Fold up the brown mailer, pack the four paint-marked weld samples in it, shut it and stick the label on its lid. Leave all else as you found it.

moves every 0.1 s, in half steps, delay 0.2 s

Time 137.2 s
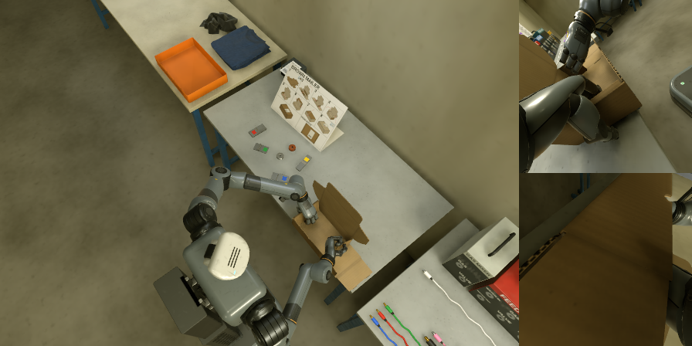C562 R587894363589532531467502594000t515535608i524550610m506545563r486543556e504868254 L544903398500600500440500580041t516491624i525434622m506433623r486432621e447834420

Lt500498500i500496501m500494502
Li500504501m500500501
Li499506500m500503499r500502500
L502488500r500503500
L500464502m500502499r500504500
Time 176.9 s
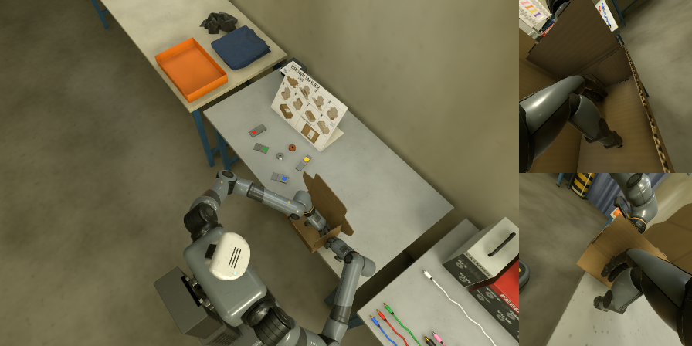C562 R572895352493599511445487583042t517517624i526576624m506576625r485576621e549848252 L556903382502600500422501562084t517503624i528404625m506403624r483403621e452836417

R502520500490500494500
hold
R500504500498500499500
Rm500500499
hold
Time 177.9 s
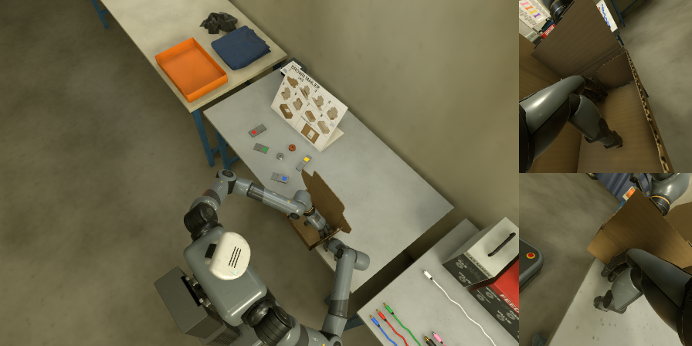C562 R573898350499600503448497585042t517517624i526576624m506576624r485576621e548848249 L555898384502600500424501565083t517503624i528404625m506404625r483403621e451833419

R502454483521516512500 L461430560500512500500
R500452490523514511500 L458438567500512500500
R499450494525514511500 L454452574500512502500
R497452495523514511500 L450470577500514502500
R499470496516508507500 L452492577500512502500
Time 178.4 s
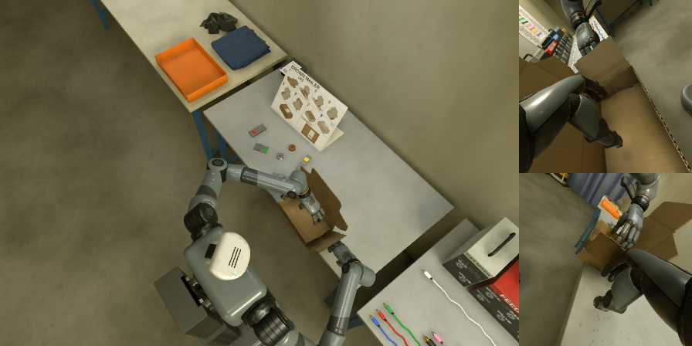C562 R573885345491597523463475590042t517517624i526576624m506576625r485576621e541848239 L545880399503600500433502575083t517503624i528404625m506404625r483403621e441821426

L457514572498512500500
L469538554500508500500
R500502502 L484556530500504502500
L494568512500502502500e513520493
L500570502
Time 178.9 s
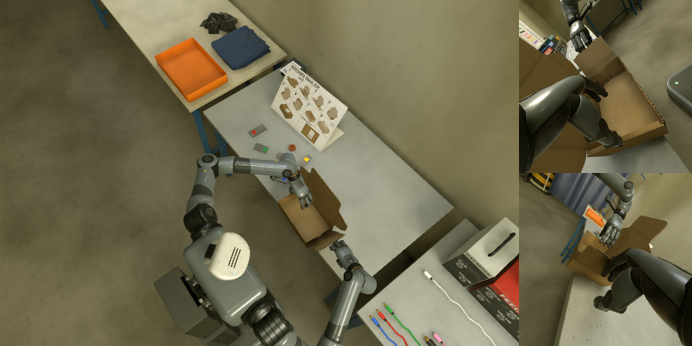C562 R573880345489594533469466588042t517517624i526576624m506576625r485576621e539849237 L534883416502600500441501581083t517503624i528404625m506404625r483403621e436821427

L501564498
L503552495
L503542495
L504536493
L503520495
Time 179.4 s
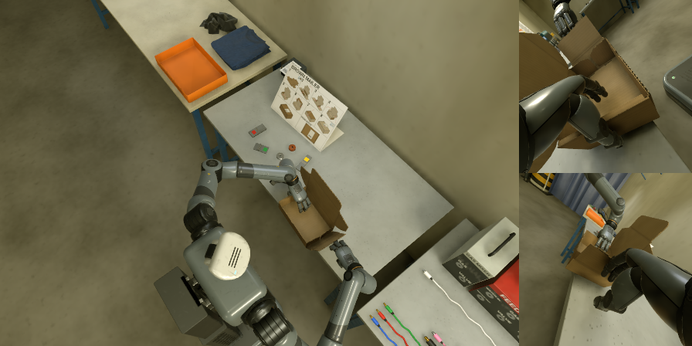C562 R573880345489594532468466588042t517517624i526576624m506576625r485576621e539849237 L534899417501600500442501581083t517504623i528404625m506404625r483403621e439827424

hold
hold
hold
hold
hold
R502502500 Lt500498501
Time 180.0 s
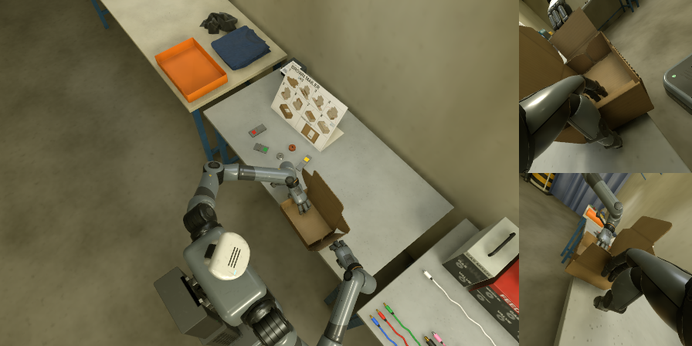C562 R573880345489594533468466588042t517517624i526576624m506576625r485576621e539849237 L535902416501600500442501581083t517504623i528404625m506404625r483403621e440828424

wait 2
Rm500499500
Lt500499500m500499500
R497498505
R478494530502504501500 Lt500500499m500498500
R461492552507506503500m500501500
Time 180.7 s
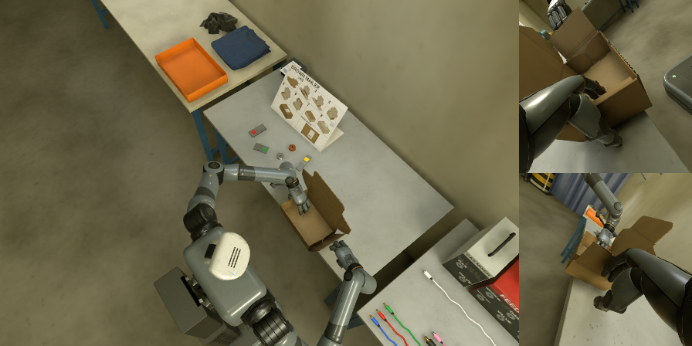C562 R572880345489594533469466588041t517517624i526576624m506575625r485576621e539849237 L535903416502600500442501581081t517502624i528404625m506404624r483403621e440828423

R461492554509500504500 Lt500501499
R472492546511492504500 Lm500498501
R482494537513486503500 Lt500501500
R487496532513484505500
R487498532516484507500
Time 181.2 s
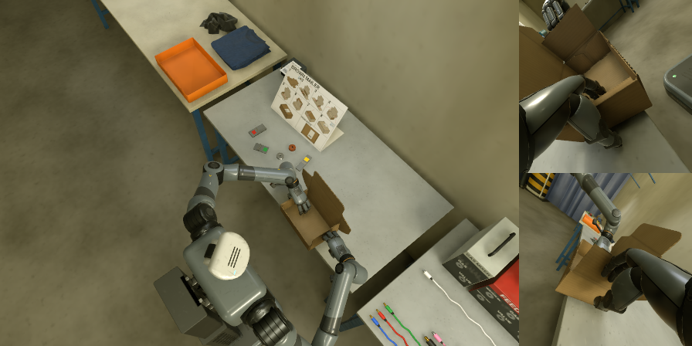C562 R564878358485590540467457584042t517517624i526576624m506575625r485576621e538853243 L535902416502600500442501581082t517503623i528404625m506404625r483403621e440828423

R485504532518488508500
R484514530516492509500m500502500 Lm500497500
R486522528512496507500m500501500
R485528526502496501500i500505501
R487530524493496496500i501506501
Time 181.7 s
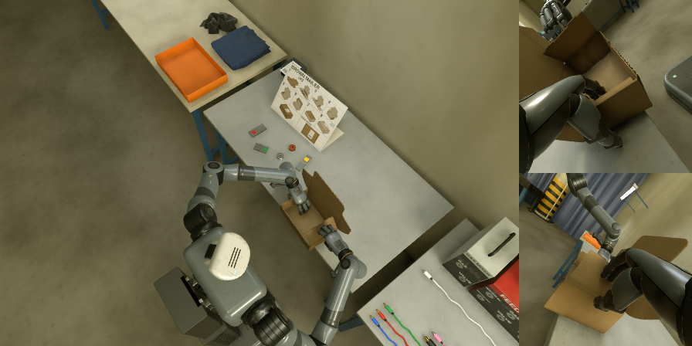C562 R560879366475582551463443574040t517517624i526572624m506576624r485576621e537856251 L535902416502600500442502581083t517503623i528404625m506404625r483403621e439828423

R490530519481496490500i501506501
R495526513474498487500m500499500 Lt501499501
R498518509481498490500i500501500 Lm500497501
Rt501503500m500500501r500498500
Rt501507499i500496499m500499500r500496500
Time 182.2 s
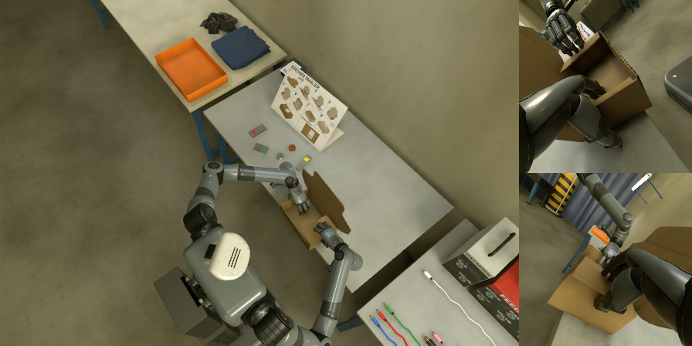C562 R558886370479590538456457579045t517516624i526578625m506576624r485576621e541855256 L535902416502600500442501581083t517503624i528404625m506404625r483403621e440828423

Rt501509499 Lm500497500
R499506502496502499500i500497500
R495518503482502492500
R489532507470502484500 Lt499500500
R489536507467500483500 Lm500497500
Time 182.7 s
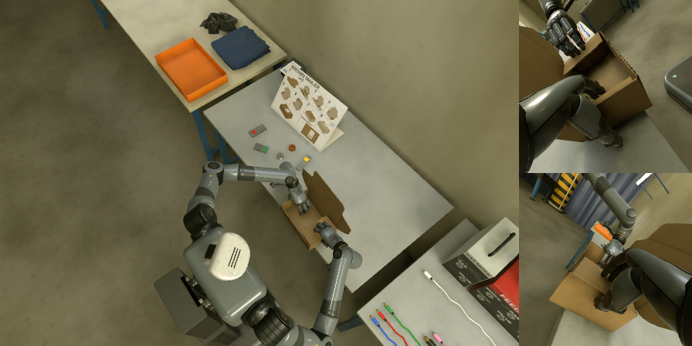C562 R558887369483593532456463582041t516518623i526575624m506577624r485572621e543854256 L535902416502600500442502581083t517503624i528404625m506403625r483403621e439828423

R493530506474500485500
R495522505t501504500 Lt500500499
Rt501503500i500501500m500501500
R498510500498500500500t501503500i500502500
Rt501503500 Lm500498500
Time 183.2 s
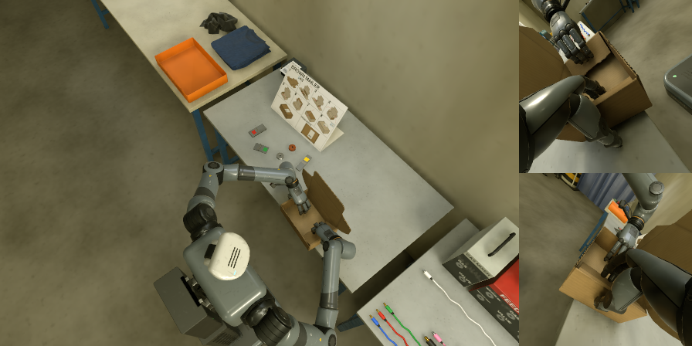C562 R557892370492599515453483586041t516517623i526575624m506576624r485572621e546852260 L535902416502600500442502581083t517503623i528404625m506403625r483403621e439828423

hold
Rt501505500i500499500m500499500
R500512500494502499500t501508499i500497500m500498500 Lm500499500
R500528502484502493500t501509499 Lt500500501
R499538502479500488500t501507499
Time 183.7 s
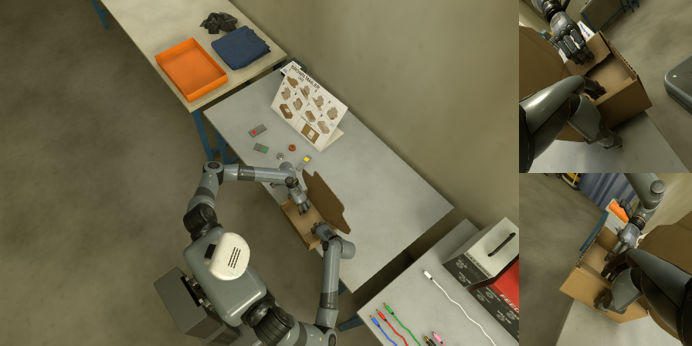C562 R557893370493599514453485587042t516517624i526575624m506576624r485573621e546852260 L535902416502600500442501581084t517503623i528404625m506402624r483403621e439828423

R499538502481500490500t500504500i500501500
R500530500487500495500t500502500m500501500 Lt500499500
R501518498t500501500i500502500
R501508498 Lm500500501
Rt500501500 Lm500501500
